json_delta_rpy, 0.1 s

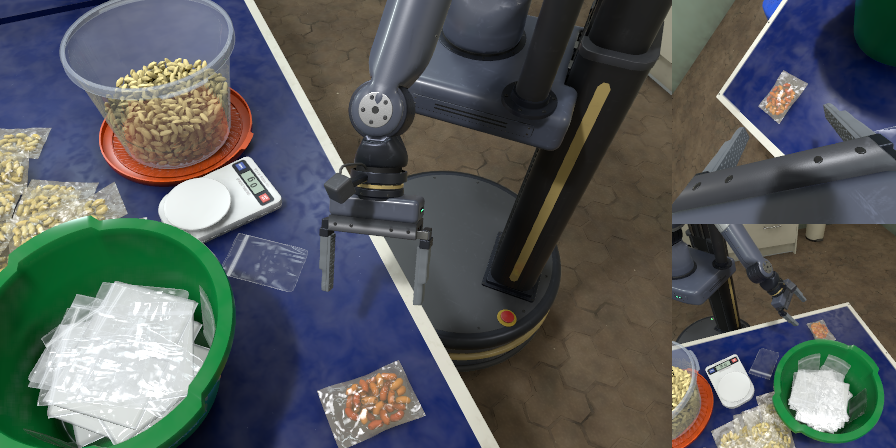R 49 581 894, -22 62 -76, 98 13 -18, 110. Camera -58 936 1510, 25 -55 -80, -92 -40 0

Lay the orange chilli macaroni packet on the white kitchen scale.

{"arm": {"position": {"x": -4.5, "y": 4.4, "z": -6.1}, "rotation": {"roll": 0.1, "pitch": -1.8, "yaw": -4.2}}}
